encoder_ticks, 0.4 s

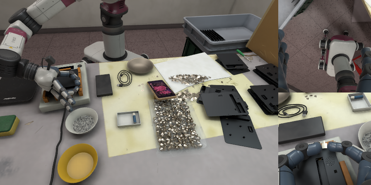R joints 147 137 60 95 122 77 -170, 359 -565 68, 66 56 -49, 64 -77 -1, 8, tips 0 -14 129, 23 102 129, 0 12 131, -23 99 132. L joints 149 47 75 110 121 96 -29, 500 210 323, 0 0 -100, 0 -100 0, 126, tips 0 76 145, 23 -74 147, 0 -74 147, -23 -74 147. Torso joints 119. Camera 787 -799 489, -38 59 -72, 82 57 4
3718,3603,2726,3132,3436,2925,108,8,0,-14,129,23,102,129,0,12,131,-23,99,132,3741,2582,2903,3303,3426,3136,1721,126,0,76,145,23,-74,147,0,-74,147,-23,-74,147,119

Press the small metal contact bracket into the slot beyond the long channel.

3719,3604,2724,3127,3435,2927,104,7,0,-13,129,23,102,130,0,12,131,-23,103,128,3742,2581,2903,3303,3427,3136,1723,126,0,76,145,23,-74,147,0,-74,147,-23,-74,147,119
